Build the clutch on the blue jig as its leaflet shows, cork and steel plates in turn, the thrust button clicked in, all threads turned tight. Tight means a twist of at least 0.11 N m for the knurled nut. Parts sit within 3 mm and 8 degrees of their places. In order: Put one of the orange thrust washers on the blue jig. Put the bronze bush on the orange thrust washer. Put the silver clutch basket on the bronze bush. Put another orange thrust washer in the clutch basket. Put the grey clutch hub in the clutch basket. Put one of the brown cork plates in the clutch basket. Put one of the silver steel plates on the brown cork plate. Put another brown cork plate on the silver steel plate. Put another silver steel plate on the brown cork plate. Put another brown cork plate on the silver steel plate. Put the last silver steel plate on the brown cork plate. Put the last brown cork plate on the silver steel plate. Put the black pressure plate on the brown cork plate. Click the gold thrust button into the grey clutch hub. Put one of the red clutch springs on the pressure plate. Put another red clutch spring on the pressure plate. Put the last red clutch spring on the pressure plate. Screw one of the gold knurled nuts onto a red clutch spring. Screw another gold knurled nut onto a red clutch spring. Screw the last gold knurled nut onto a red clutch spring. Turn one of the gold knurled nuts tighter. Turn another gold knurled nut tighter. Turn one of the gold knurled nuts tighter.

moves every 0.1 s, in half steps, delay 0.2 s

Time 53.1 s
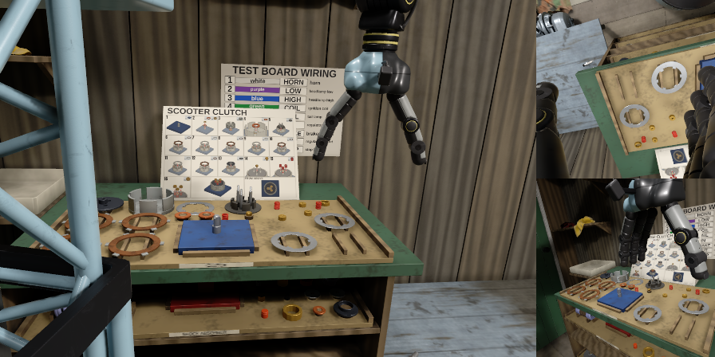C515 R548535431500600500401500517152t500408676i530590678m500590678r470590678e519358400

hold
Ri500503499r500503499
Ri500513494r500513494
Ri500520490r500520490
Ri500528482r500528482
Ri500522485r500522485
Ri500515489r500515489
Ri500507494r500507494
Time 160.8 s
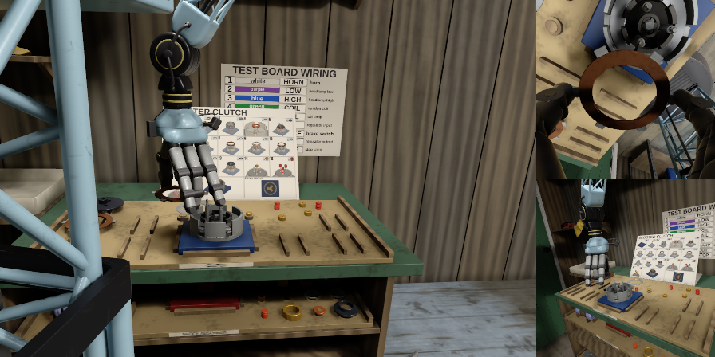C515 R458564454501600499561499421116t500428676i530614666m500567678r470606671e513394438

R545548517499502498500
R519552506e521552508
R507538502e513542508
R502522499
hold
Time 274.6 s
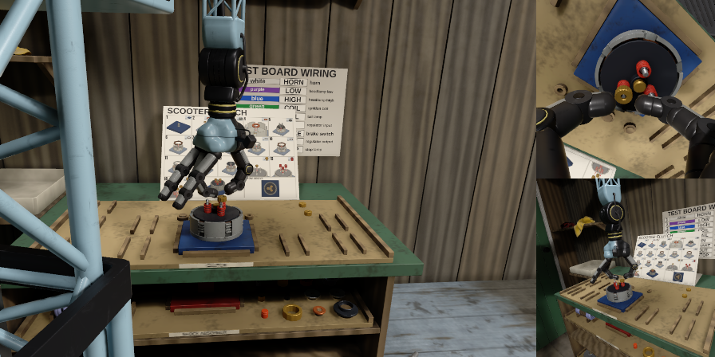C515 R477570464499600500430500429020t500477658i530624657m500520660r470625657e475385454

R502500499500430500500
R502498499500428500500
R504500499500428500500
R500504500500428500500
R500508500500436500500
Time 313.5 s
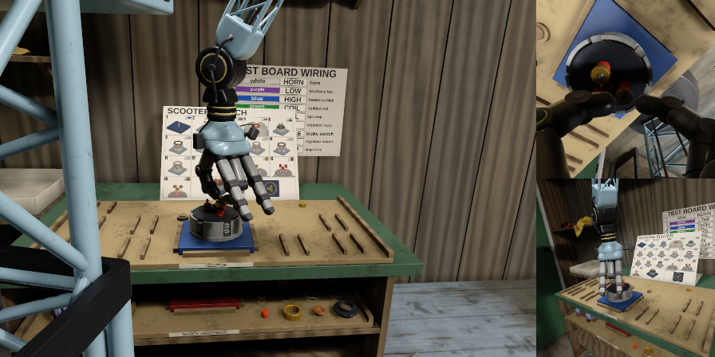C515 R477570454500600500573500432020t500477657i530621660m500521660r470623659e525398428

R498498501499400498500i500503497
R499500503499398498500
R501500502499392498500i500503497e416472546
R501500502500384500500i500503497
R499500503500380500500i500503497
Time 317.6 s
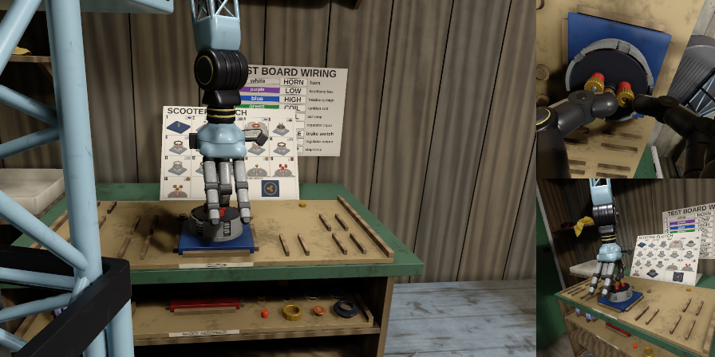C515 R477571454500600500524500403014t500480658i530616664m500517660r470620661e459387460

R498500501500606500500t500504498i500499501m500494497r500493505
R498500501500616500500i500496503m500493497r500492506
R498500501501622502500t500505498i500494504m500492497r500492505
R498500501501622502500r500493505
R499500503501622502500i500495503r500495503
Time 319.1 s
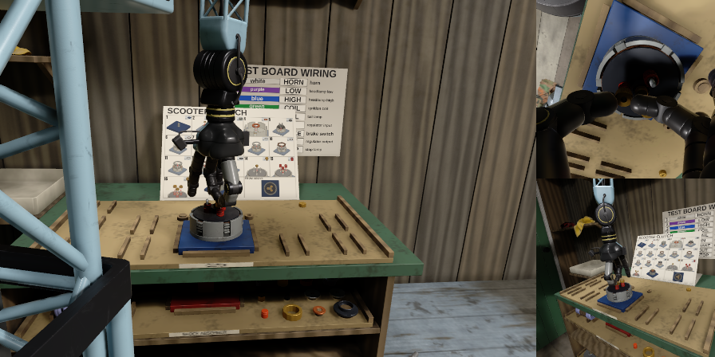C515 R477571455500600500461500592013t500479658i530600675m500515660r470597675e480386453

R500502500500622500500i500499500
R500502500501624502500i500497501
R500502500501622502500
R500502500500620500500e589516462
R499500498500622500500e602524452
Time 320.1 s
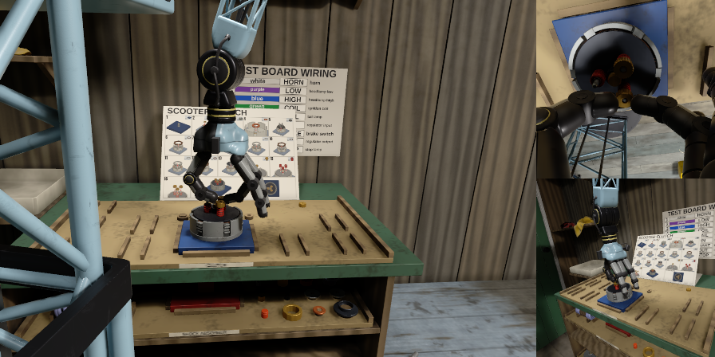C515 R477571455500600500598500482012t500480658i530595676m500516660r470594676e511392438

R497500499500596500500e560538459
R497502499500596500500t500506498m500493497
R497502499503594501500
R497502499503594501500e550540460
R497502499500594500500
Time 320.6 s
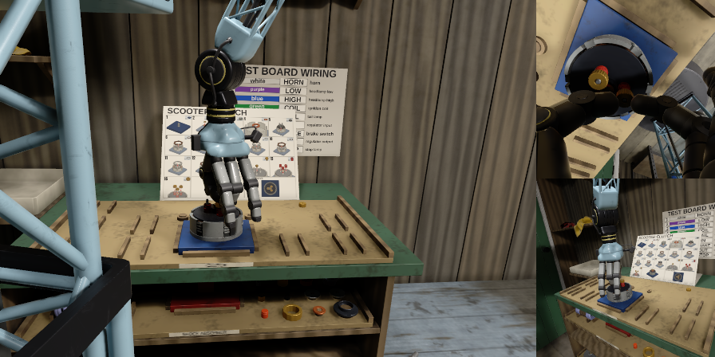C515 R477571455500600500549499413012t500481658i530595676m500516660r470594676e527401427

R497502499500594500500e544542462
R496502501500594500500
R496502501503592501500
R496504501503586501500
R496504501500574500500e529540472
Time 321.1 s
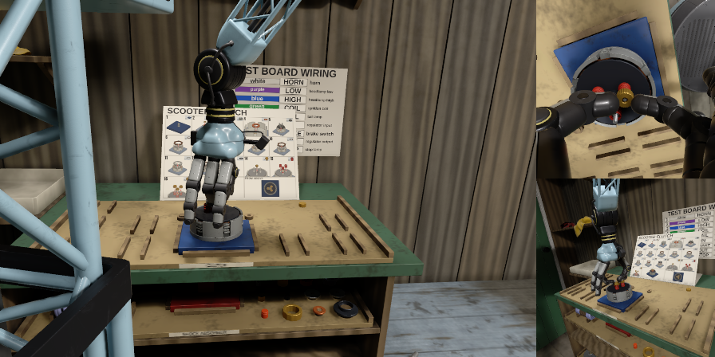C515 R477571455501600500468500405011t500481658i530595676m500516661r470594676e538411418

R496502501500550500500
R496504501500528500500
hold
R497502503500502500500
hold
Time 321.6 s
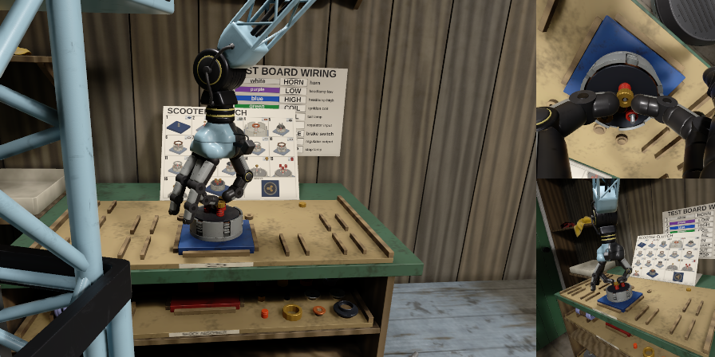C515 R477571454500600500422500437011t500481658i530595676m500516660r470594676e544418411

hold
R500500500500500500500
hold
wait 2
Rt500503498m500495497
R498502501500498500500t500501500m500499500
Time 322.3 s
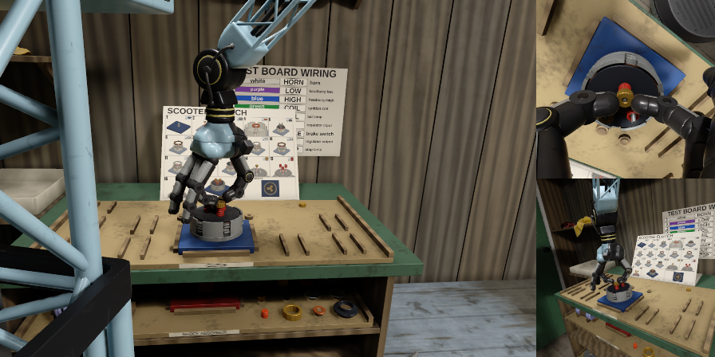C515 R477571454500600500421500439011t500481658i530595676m500516661r470594676e544418411

R496502501t500499500m500501500
hold
Rt500498500m500502500
Rt500498500m500502500
Rt500496500m500504500
hold
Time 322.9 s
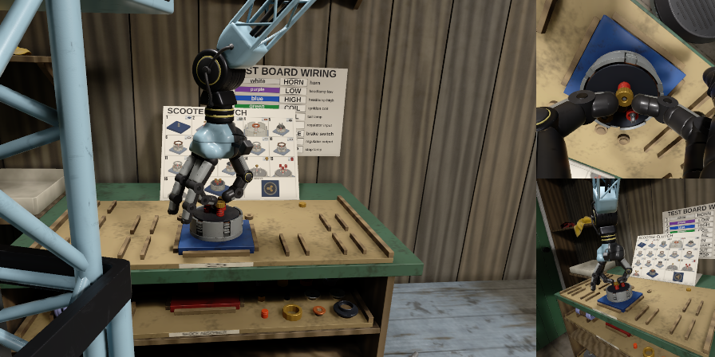C515 R476571455500600500421500438014t500480658i530595676m500517661r470594676e544418412

Rt500498500i500514493r500514493
Ri500520489r500517491
Ri500523486r500517490
Ri500515489r500516489
R500498500500492500500t500501500i500510491r500514489
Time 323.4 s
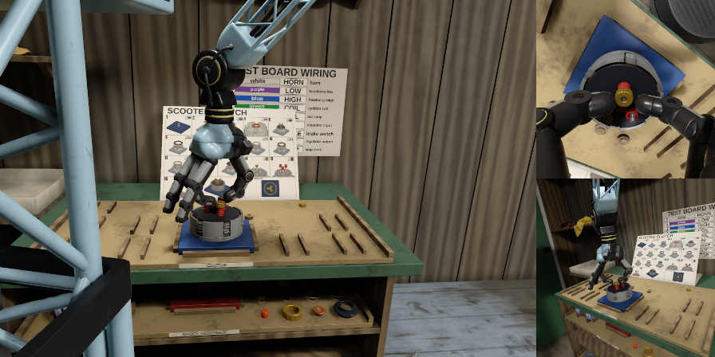C515 R476571455500600500421500438021t500477658i530609669m500521661r470607670e544419412

R500494500500474500500r500511492
R500492500500452500500i500506494r500506495
R500492500500430500500i500507494
R502494499500414500500e474462523
R502496499500408500500i500503497
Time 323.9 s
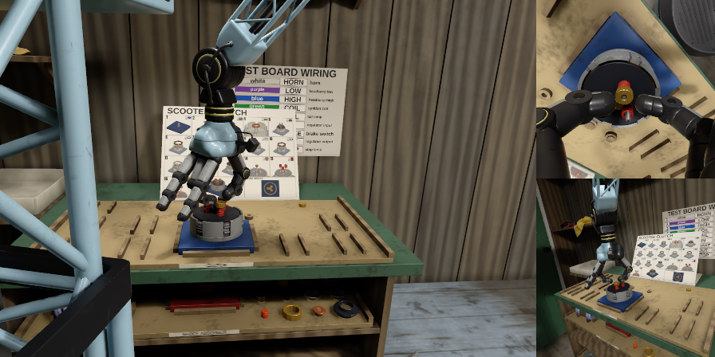C515 R476571455500600500433500425020t500477658i530618663m500521661r470624658e542415413

R502500499500406500500i500504496
R500500500500406500500
R500500500500406500500i500505496e462464531
R502498499498406501500
R502498499498406501500i500504496e458466533
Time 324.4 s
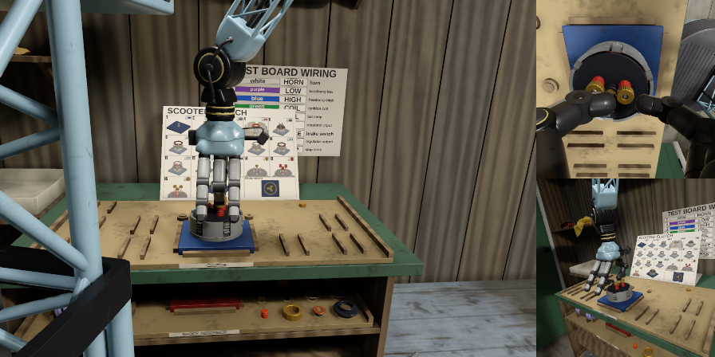C515 R477570455500600501516501401020t500477658i530621660m500521661r470624657e534405421

R501498502500406500500i500501499
R501500502500404500500
R503500501500404500500
R501500502499402498500e441468538
R498500501499402498500
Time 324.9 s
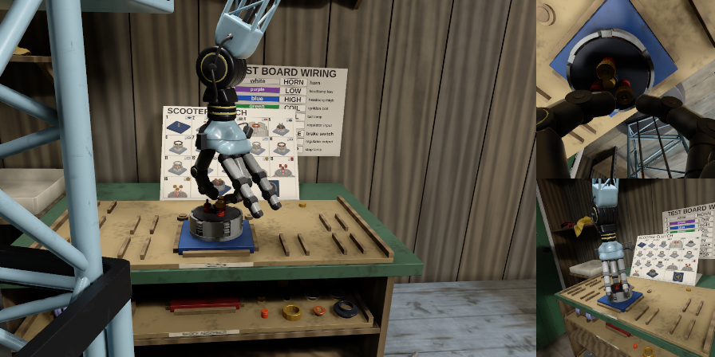C515 R477570455500600500585501447020t500477658i530625657m500521661r470624657e523397430

R498500501500400500500
R499500503500396500500
R501498502499388498500e408472547
R499498503499380498500
R499500503499378498500
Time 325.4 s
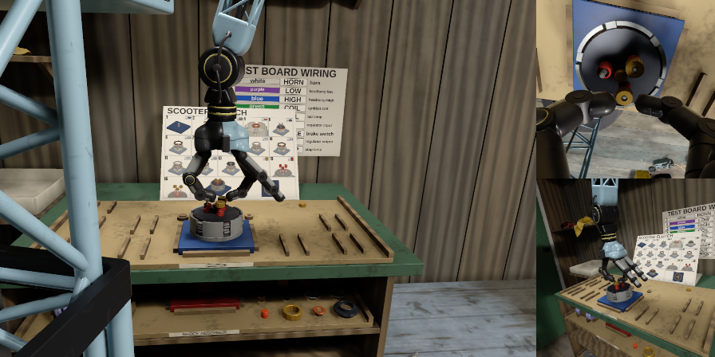C515 R477570455499600501594500534020t500477658i530624657m500521661r470624657e506389440

R498500501499378498500
R499500498499378498500
R499500498499378498500
R498500501497378499500
R498500501499378498500
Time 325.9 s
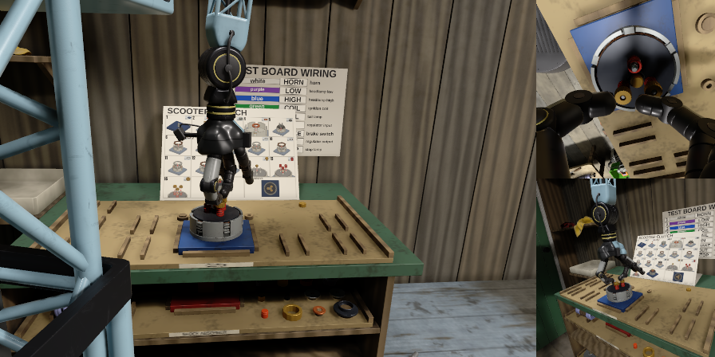C515 R477570455500600500513500599020t500477658i530624657m500521661r470624657e487385450

R498500501500378500500
R499500498500380500500
R499500498499380498500
R497500499499378498500
R497500499500378500500e485500505
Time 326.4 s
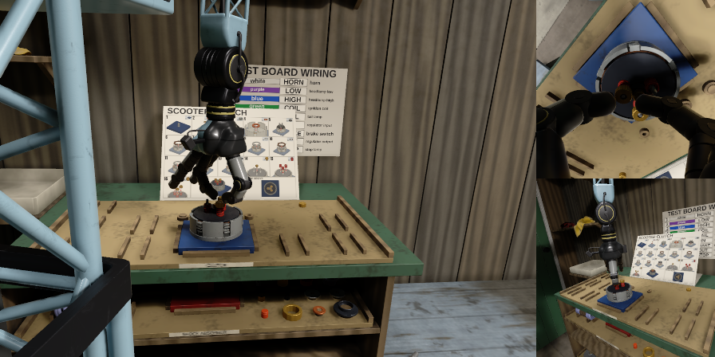C515 R477570455500600500418500557020t500477658i530624657m500521661r470624657e479385453

R501498497500378500500
R503498497500380500500
R500500500502378499500
R500500500502378499500e477502507
R501500497499378498500
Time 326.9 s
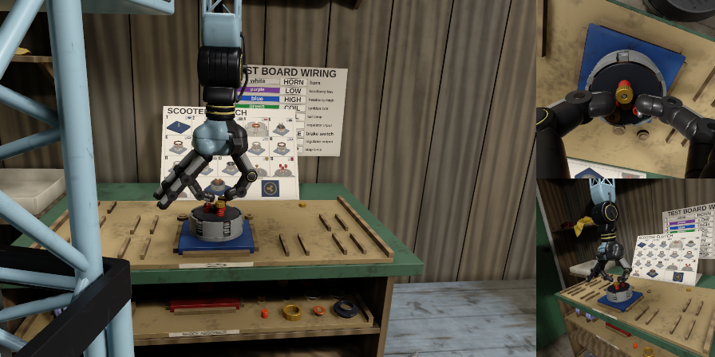C515 R477570455500600500412500452020t500477658i530624657m500521661r470624657e474384454

R501500497499380498500e470502510
R500502500500386500500
R502504499500404500500e449510517
R502506499502430499500
R497508499500458500500e443516519
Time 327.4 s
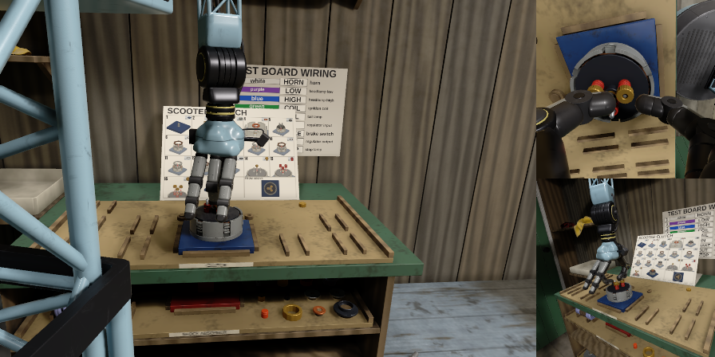C515 R477570455500600500499500400020t500477658i530624657m500521661r470624657e468385456

R497506499500478500500e466512511
R502504499
hold
hold
Rt500503500m500496500
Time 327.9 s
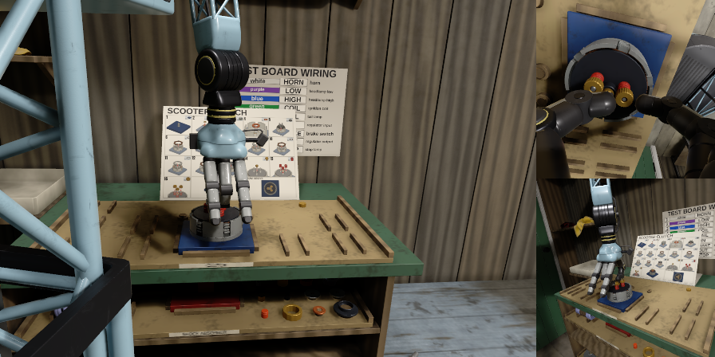C515 R477571454499600500527500404020t500477658i530624657m500521661r470624657e457388460

Rt500505500m500494500
hold
Rt500501500m500494500
Rt500500499m500497498r500499500
Rt500502498i500496503m500494496r500495504
R500502500500508500500i500493506m500495496r500493506
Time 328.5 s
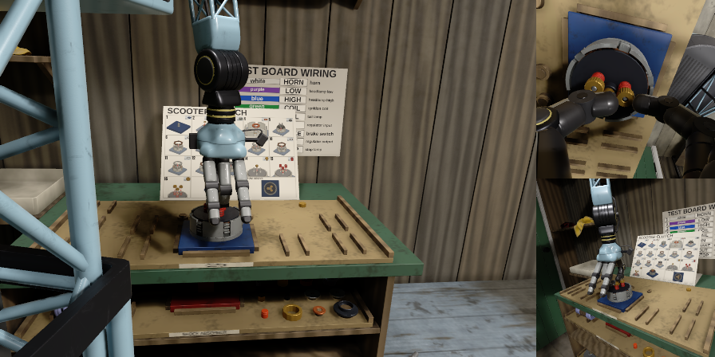C515 R477571454500600500527500404014t500480659i530624657m500517661r470624657e457388460

R500502500499526498500t500504498i500493506m500494497
R500502500499550498500i500492506r500493506
R501500502500578500500i500494505r500492505
R501500502500600500500i500495504r500494504
R501502502500616500500
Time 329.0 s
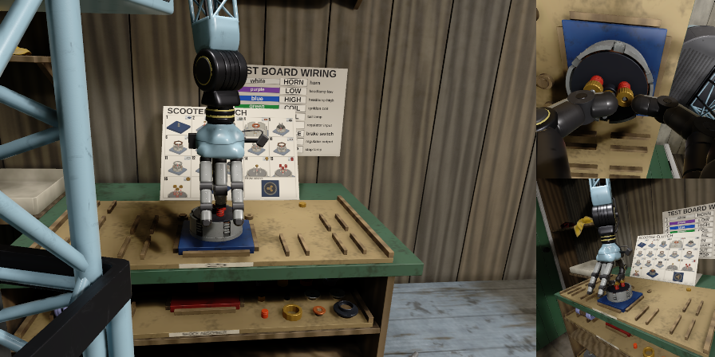C515 R477571454501600500510500400013t500480658i530617664m500516660r470617663e459388460

R498502501500622500500i500500499r500496502
R499502503501624502500t500504498i500500499m500493497r500494504
R499502503501624502500t500505498i500498501m500492497r500492505
R499502503501624502500i500492505r500493504
R499502503501622502500t500506497m500492496r500492504
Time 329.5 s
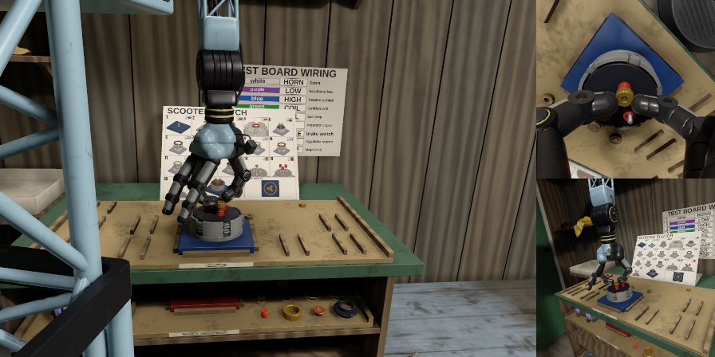C515 R477571455501600500422501438013t500480658i530612667m500516660r470608669e469386457

R499502503499622503500i500492505r500493503
R501502502499624503500t500506497i500492505r500494503
R499502503500624500500e531502492
R499502503500624500500
R501504502500632500500
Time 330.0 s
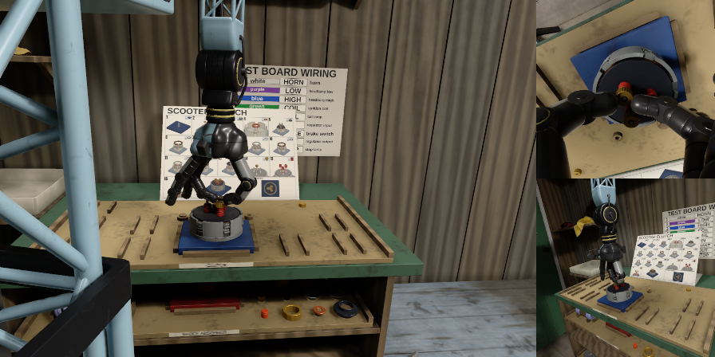C515 R477571455500600500409500541013t500480658i530603673m500516660r470598675e476386454

R501502502501638502500
R501502502501630502500
R500502500501624502500
R498502501500624500500
R498502501500622500500
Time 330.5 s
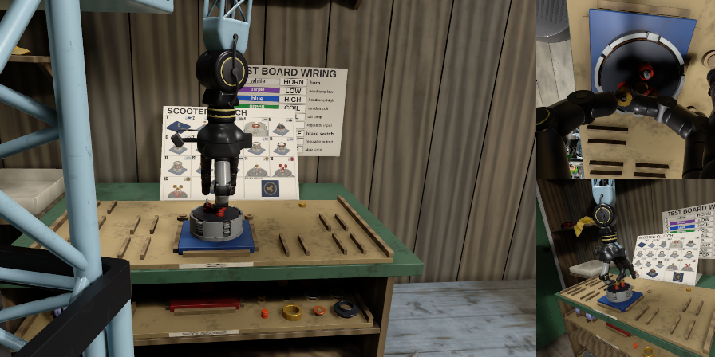C515 R477571455500600500495500600013t500479658i530599675m500516660r470596676e483386452

R498502501500622500500
R500502500503624501500
R500502500503624501500
R500502500501622502500
R500502500500614500500
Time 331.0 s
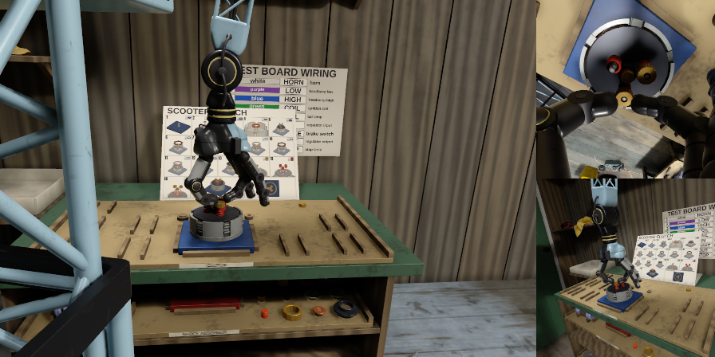C515 R477572455500600500586500550013t500480658i530599675m500516660r470596676e496388446

R500502500500608500500e590536447
R500502500500604500500
R499502498501602502500
R499502498502598499500e564538458
R499502498502594499500
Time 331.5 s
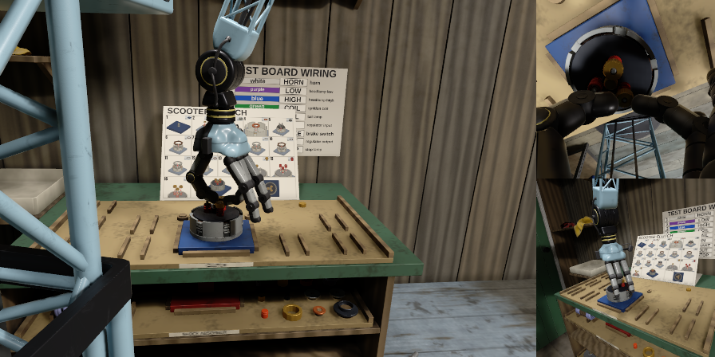C515 R477572455500600500589500454013t500480658i530599675m500516660r470596676e518396434

R499502498501594502500
R498502501501594502500e550540460
R498502501500594500500
R498502501500594500500
R500502500500594500500e539544464
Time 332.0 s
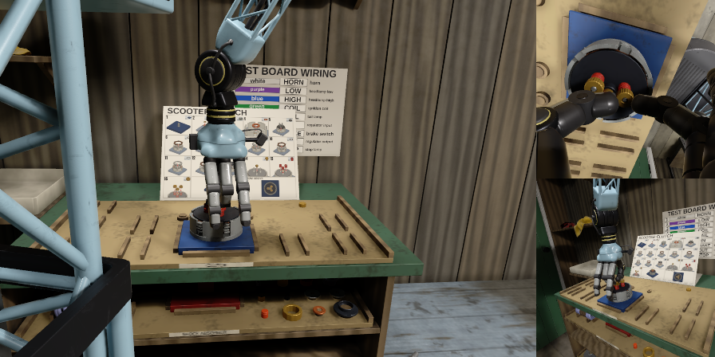C515 R477572455500600500523500403012t500480658i530599675m500516660r470596676e532405424

R500502500500594500500
R500502500500588500500
R498502501500580500500e527540472
R498502501502558499500
R500502500502534499500
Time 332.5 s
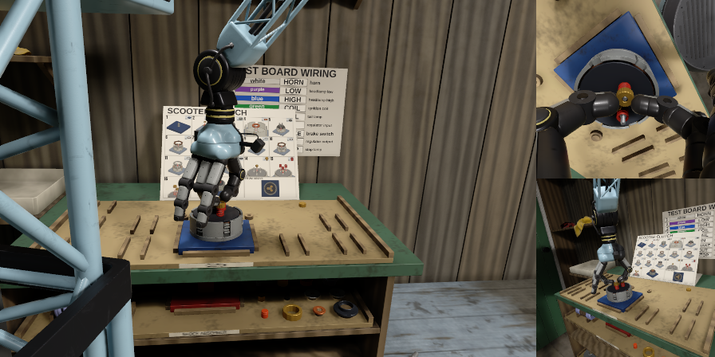C515 R477572455500600499444500417012t500481658i530599675m500516660r470596676e541415415

R500502500500516500500
hold
hold
Rt500503498m500495498r500499500
Rt500501500m500499500r500499500
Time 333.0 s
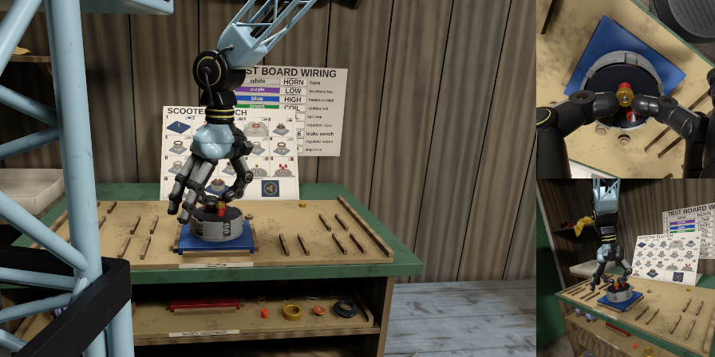C515 R477572455500600500421500439012t500481658i530599675m500516660r470596676e544419411

Rt500499500m500501500r500501500
Rr500501500
Rt500498500m500502500
Rt500498500
Rt500497500m500504500
Ri500509495r500509495
Ri500515491r500517490
Ri500519487r500520488
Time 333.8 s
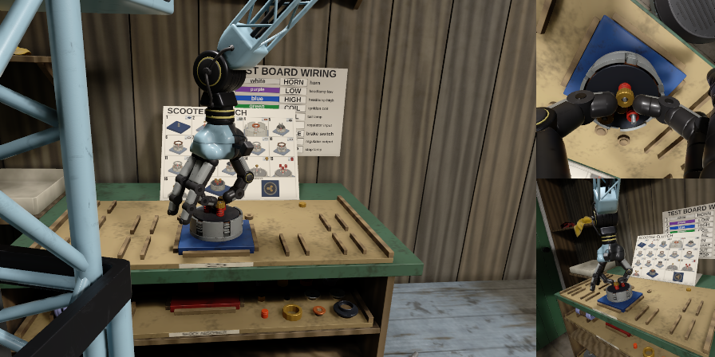C515 R477572455500600500421500438016t500479658i530599675m500518660r470596676e544419412

Ri500516488r500519487
R500498500i500510492
R500496500500494500500i500507494r500508494
R500494500500476500500i500504496r500504496
R500492500500454500500r500502498
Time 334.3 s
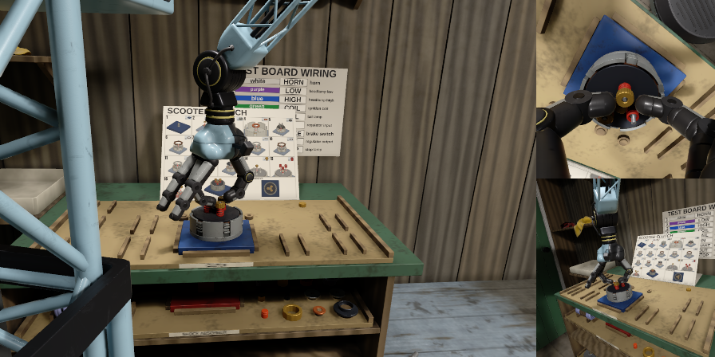C515 R477572455500600500421500438020t500477658i530620661m500521660r470620661e544419412

R500492500498432501500r500501499e481466519
R502494499498420501500i500501499e473464526
R500496500498412501500
R500498500498410501500
R500498500498408501500e468468530
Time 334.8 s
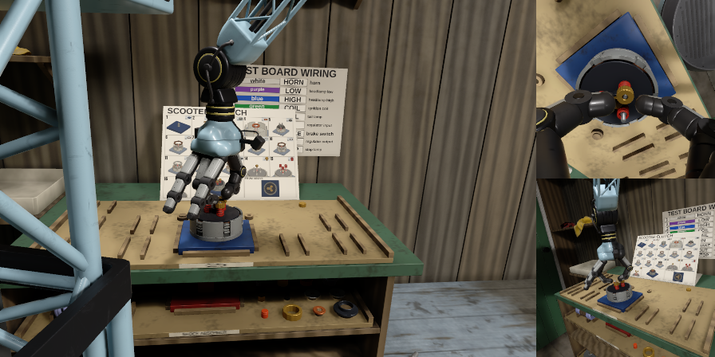C515 R477570455500600499456499410020t500477658i530624657m500521660r470624657e540412416

R502498499498410501500
R502500499497410499500
R500500500497408499500e462470531
R500500500497404499500
R502498499497402499500
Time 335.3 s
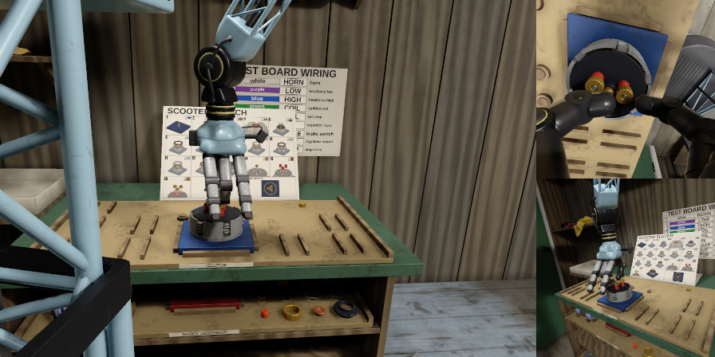C515 R477570455501600498534498406020t500477658i530624657m500521660r470624657e531403424

R503498501499400498500
R499500503499396498500
R501500502499392498500e446472535
R500500500499386498500
R500500500499382498500
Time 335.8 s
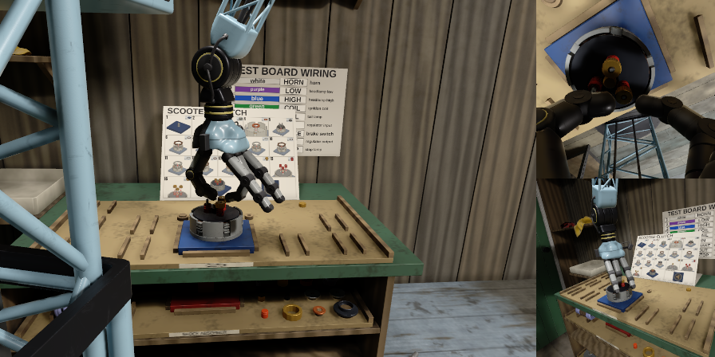C515 R477570455503600499594497467020t500477658i530624657m500521660r470624657e519396433

R498500501501380497500e439474533
R498498501501378497500
R500498500501378497500e447482526
R498500501501378497500
R498500501501378497500
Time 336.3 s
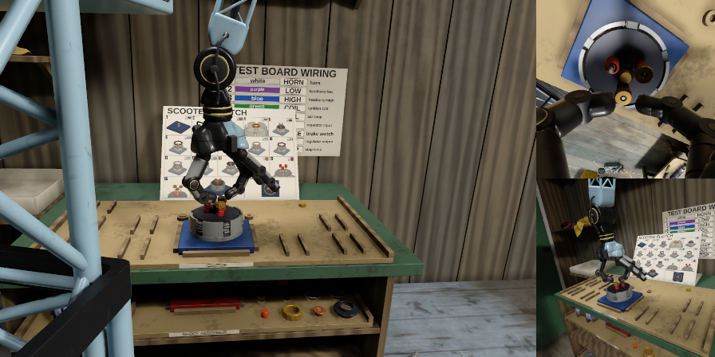C515 R477570455503600504575495566020t500477658i530624657m500521660r470624657e504389442

R500500500502378499500
R500500500502380499500
R500500500503380501500
R500500500503378501500
R500500500503378501500
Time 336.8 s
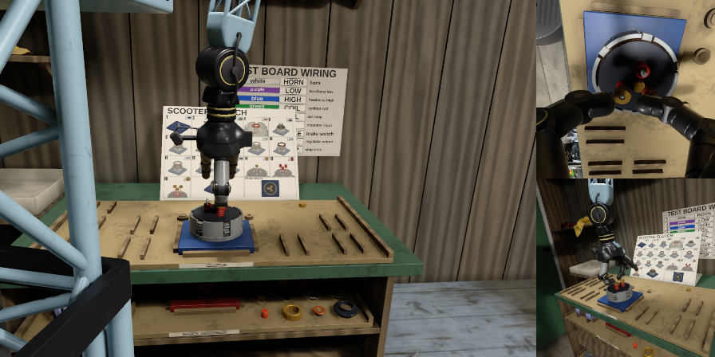C515 R477570455498600507475493597020t500477658i530624657m500521660r470624657e494386446

R499500498501378502500
R500498500500378500500
R500498500500378500500
R500500500501380502500
R501502497499380503500
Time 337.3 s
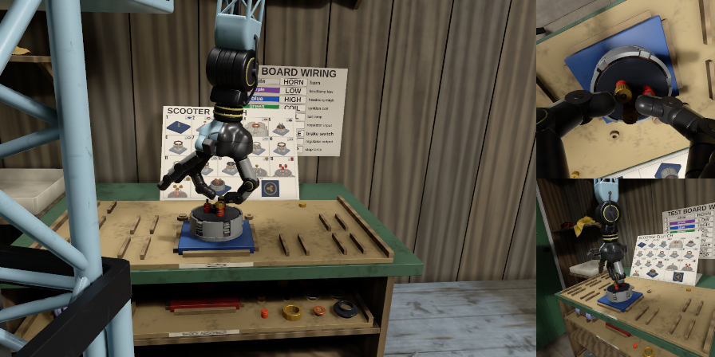C515 R477570455491600502406491532020t500477658i530624657m500521660r470624657e491385448

R502504499498390501500
R498506501498408501500e477506514
R498508501500434500500
R500508500500462500500
R502506499500482500500
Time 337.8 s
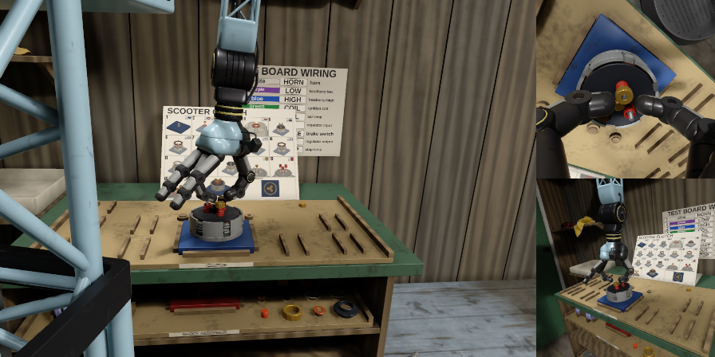C515 R477571455492599492430489429020t500477658i530624657m500521660r470624657e488386450

hold
hold
hold
Rt500503500m500497500
Rt500505500m500495500
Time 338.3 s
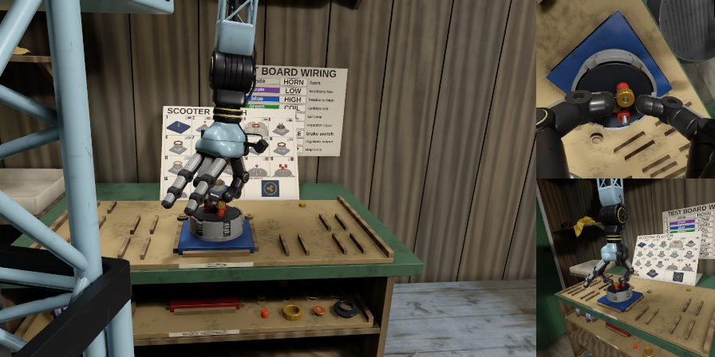C515 R477572455494599491444489418020t500477658i530624657m500521660r470624657e487387451

hold
Rt500504500m500495500
Rt500501499m500497498
Rt500506496i500496503m500488493r500495505
Rt500511493i500494505m500480488r500493506
Rt500513492i500492506m500477486r500493506
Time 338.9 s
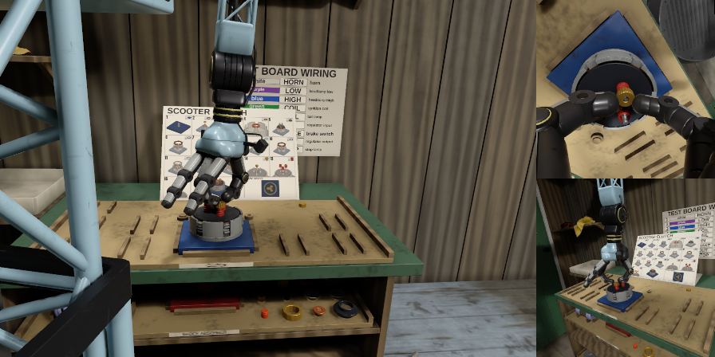C515 R477572455494599491444489418013t500480658i530624657m500517660r470624657e487387451

R499502498500510500500t500514492i500492506m500476486r500492506
R497502499500526500500i500492506r500492506
R497502499500548500500i500492505r500492506
R497502499498570501500i500492505m500476485r500492505
R497502499498590501500i500492505r500492505
